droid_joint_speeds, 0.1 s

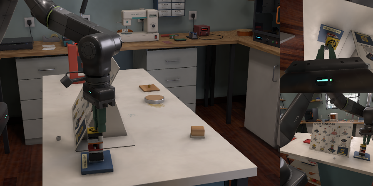R joints 37 54 56 0 70 -59, 534 -438 125, 0 0 -100, -37 93 0, 14. Torso joints 444. Base. Camera 504 -1413 519, 14 95 -29, 99 -15 -2

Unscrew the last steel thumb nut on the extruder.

[0.00, 0.00, 0.00, 0.00, 0.00, -2.24, 0.91, 0.000, 0.000, 0.000, 0.00]
